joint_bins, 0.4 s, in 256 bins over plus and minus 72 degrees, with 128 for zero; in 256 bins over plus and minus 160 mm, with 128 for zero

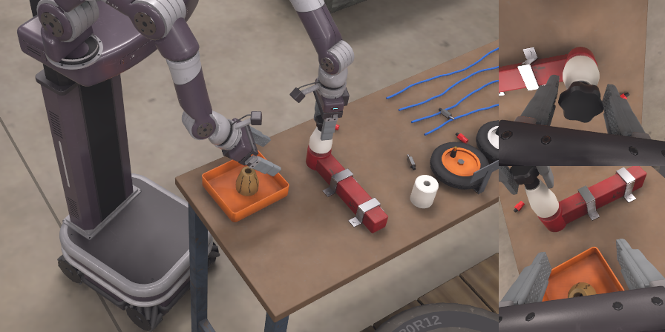R joints -5 32 59 77 125 40 15, 508 -34 142, 49 57 -66, 75 -66 -1, 86. L joints -6 56 22 60 0 44 52, 559 137 136, -2 0 -100, -72 70 1, 58. Torso joints 862. Base. Camera 1111 -1077 1461, -35 56 -75, 82 57 5

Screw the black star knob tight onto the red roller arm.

128 128 128 128 128 128 128 232 128 127 129 129 128 127 170 49 128 128 128 128
